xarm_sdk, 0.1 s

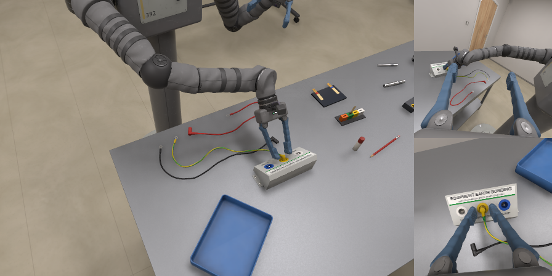R 667 145 68, 70 -4 -71, -6 -100 0, 32. L 292 310 321, 55 -83 -9, -81 -56 17, 124. Camera 1037 -373 915, -51 31 -80, 50 87 2
right.set_servo_cartesian([667.5, 145.0, 68.0, -179.9, -44.9, -3.6])
right.set_gripper_position(220)
left.set_servo_cartesian([291.7, 309.8, 320.8, 118.0, -79.1, 5.8])
left.set_gripper_position(850)

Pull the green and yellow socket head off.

right.set_servo_cartesian([673.0, 144.6, 59.6, -179.7, -45.0, -3.6])
